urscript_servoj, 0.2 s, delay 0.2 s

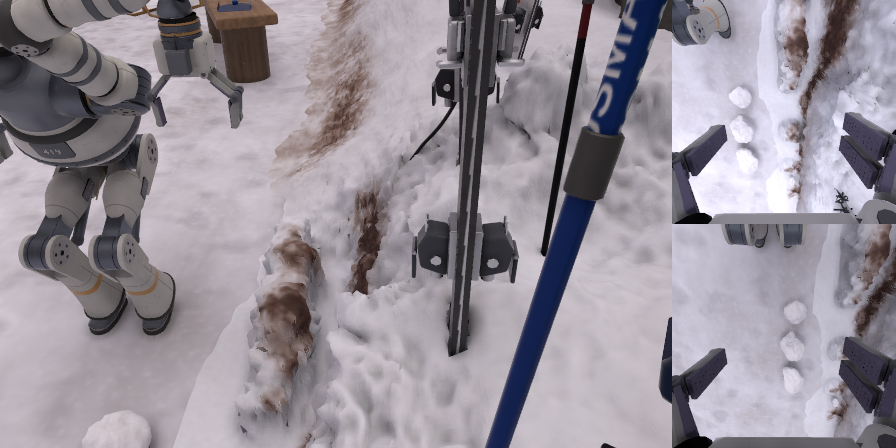R joints 159 0 98 77 117 103 -98, 404 62 760, -1 0 -100, 0 100 0, 120. L joints 169 -11 -99 95 50 -100 -91, 336 453 792, -1 0 -100, 0 100 0, 120. Torso joints 149. Camera 1138 734 1122, -83 -5 -56, -4 100 -3
servoj([2.7779, -0.0011, 1.7186, 1.3435, 2.0404, 1.8025, -1.7033]) # right
rq_move(0) # right
servoj([2.9468, -0.1957, -1.7213, 1.6611, 0.8772, -1.7494, -1.5838]) # left
rq_move(0) # left
set_torso([0.149])

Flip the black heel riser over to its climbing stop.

servoj([2.8265, -0.0041, 1.7604, 1.3700, 2.0418, 1.8327, -1.6559]) # right
servoj([2.9453, -0.1803, -1.8273, 1.6820, 0.9038, -1.8127, -1.6685]) # left
set_torso([0.107])
